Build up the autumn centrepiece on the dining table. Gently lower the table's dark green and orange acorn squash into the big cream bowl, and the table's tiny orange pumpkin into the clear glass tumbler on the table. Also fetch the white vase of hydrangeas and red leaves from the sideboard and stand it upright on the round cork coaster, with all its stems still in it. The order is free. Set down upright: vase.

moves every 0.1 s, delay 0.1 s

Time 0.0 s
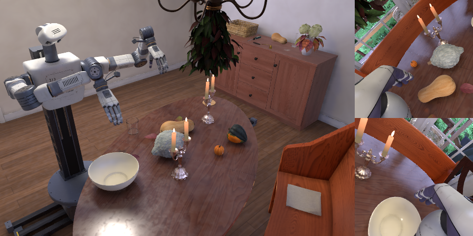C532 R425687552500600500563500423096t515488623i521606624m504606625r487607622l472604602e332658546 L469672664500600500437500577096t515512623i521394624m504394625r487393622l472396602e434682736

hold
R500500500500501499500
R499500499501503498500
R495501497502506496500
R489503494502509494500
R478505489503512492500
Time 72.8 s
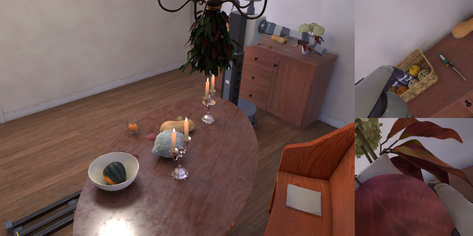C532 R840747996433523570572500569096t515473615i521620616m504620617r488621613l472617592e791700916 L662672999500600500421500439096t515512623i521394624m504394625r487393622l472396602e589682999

Rt500506503
Ri500493504m500495503r500494504l500495504
Ri500495503m500496503r500494503l500495504
Ri500496503m500496503r500494503l500495503
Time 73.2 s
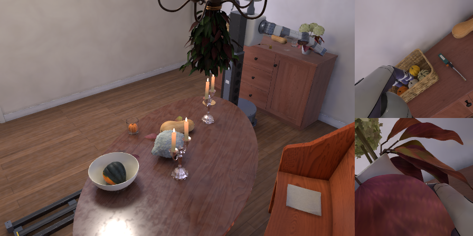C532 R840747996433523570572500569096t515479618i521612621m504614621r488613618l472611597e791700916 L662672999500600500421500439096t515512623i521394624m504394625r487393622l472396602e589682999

Rt500502501i500496503m500496503r500495503l500495503
Rt500503502i500498501m500495503r500496502l500495503
Ri500499500m500495503r500496502l500496503
Rt500505503m500494502r500495501
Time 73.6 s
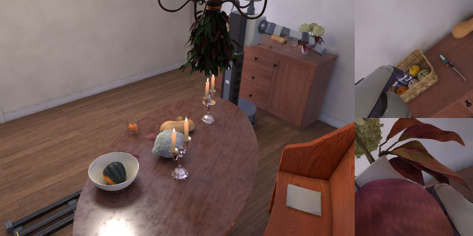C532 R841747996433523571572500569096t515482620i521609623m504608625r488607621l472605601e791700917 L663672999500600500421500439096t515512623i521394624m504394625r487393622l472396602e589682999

Rm500494501
Rt500501500m500495500r500495500l500499501
Rm500496500r500495500
Rm500496500r500495500l500498501
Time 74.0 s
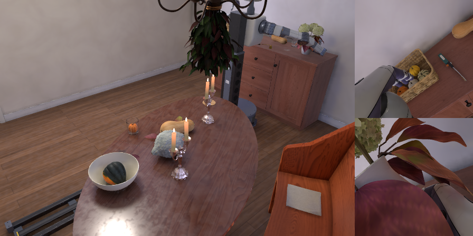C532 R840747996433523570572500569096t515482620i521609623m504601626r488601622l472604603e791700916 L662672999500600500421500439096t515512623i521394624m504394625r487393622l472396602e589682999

Rm500496500r499495500
Rm500496499r499495500
Rm500496500r500495500l500501500
Rt500511503i500493502m500498500r500501500l500496502
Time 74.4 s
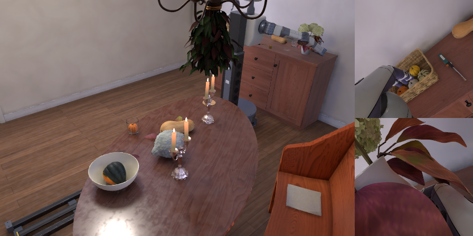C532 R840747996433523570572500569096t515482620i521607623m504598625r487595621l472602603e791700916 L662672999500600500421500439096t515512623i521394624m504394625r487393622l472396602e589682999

Rt500527505i500485504m500494500
Rt501541504i500478505m500489500
Rt500539503i499477505m500488500r500498500
Rr500497500
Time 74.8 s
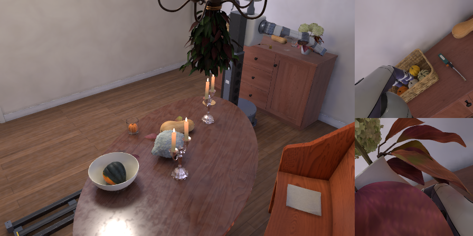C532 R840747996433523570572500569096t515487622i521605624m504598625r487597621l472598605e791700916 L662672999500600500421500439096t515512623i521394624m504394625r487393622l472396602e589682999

Rm500487500r500498500
Rr500501500
hold
Rm500486500r500498501
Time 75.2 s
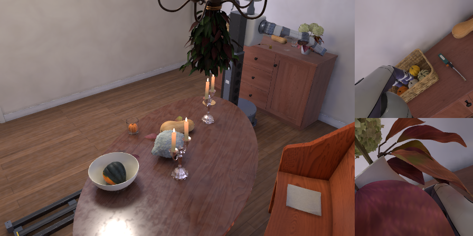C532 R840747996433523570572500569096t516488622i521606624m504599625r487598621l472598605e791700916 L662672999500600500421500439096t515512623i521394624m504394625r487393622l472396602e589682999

Rr501495501
Rt499535502m500484500r501493501
hold
hold
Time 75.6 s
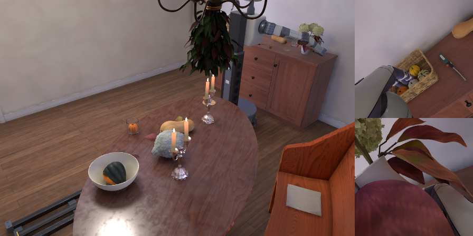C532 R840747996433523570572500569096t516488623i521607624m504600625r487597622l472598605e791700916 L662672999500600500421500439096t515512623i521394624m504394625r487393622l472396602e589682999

R500496500
R500491500
R500485500
R500479500
R499474497501498500500
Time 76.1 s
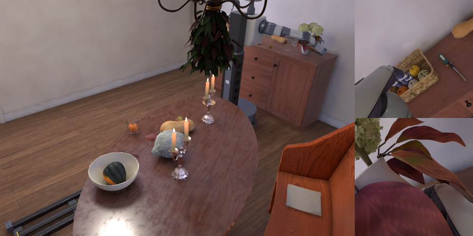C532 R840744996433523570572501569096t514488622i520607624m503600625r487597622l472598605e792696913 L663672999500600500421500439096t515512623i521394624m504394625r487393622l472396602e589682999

R500470493500497500500
R499469489500497500500
R499472485500497500500
R498478485t501534502
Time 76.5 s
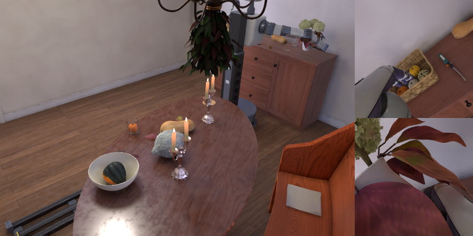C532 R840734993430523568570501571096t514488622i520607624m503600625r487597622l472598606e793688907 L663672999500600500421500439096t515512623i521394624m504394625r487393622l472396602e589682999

R499483487500498500500
R499488490
R499491493500499500500
R499495496
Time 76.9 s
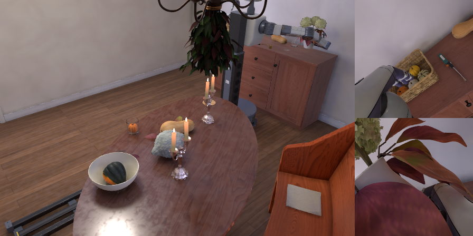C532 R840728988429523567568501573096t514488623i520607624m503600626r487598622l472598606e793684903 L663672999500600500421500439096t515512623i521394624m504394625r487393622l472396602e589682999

hold
hold
hold
hold
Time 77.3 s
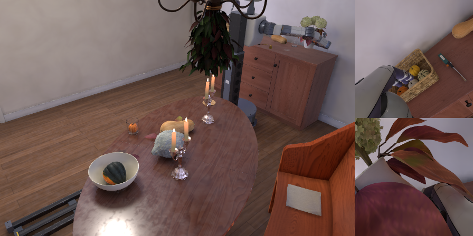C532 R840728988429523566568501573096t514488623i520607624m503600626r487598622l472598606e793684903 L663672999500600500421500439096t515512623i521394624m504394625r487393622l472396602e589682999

hold
R499497500
R498497500
Rt501533503m502483500r500494501
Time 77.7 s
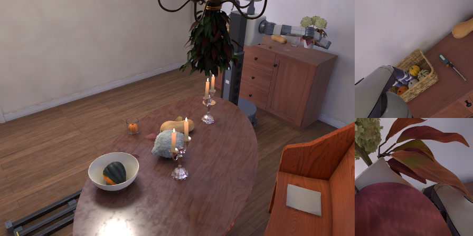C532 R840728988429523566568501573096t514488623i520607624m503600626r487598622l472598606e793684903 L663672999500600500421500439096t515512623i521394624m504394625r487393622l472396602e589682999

hold
hold
hold
B500500497
B499500492
